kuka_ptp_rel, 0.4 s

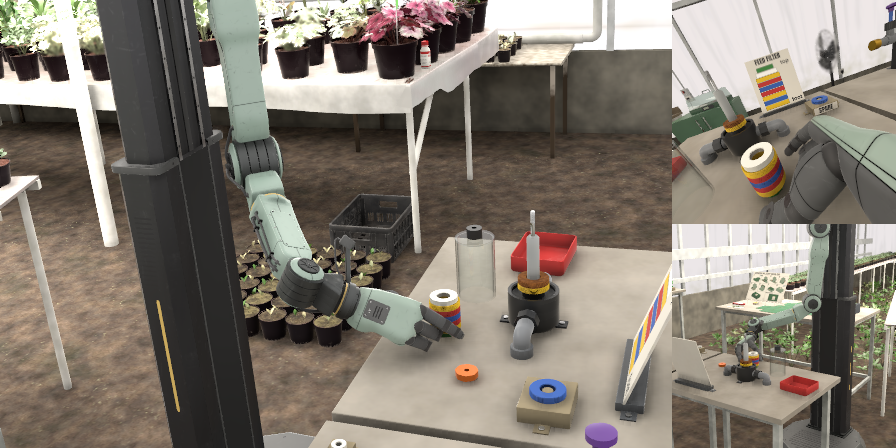R joints 50 -1 76 65 -67 -30, 499 -143 31, 34 72 -60, 91 -43 1, 57, tips 20 4 149, 19 108 150, 8 53 86, -13 48 77. Torso joints 812. Base. Camera 973 -1481 815, -41 83 -37, 91 40 -9

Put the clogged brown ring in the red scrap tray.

PTP_REL {A1 -0.63, A2 1.59, A3 10.62, A4 -6.33, A5 -4.92, A6 10.39}
GRIP(67.1)
SET_thumb({thumb_x 0.1, thumb_y -3.2, thumb_z 0.1})
SET_index({index_x 0.0, index_y 3.4, index_z 0.0})
SET_middle({middle_x 0.0, middle_y -0.9, middle_z 0.9})
SET_ring({ring_x 0.0, ring_y 0.0, ring_z 1.0})
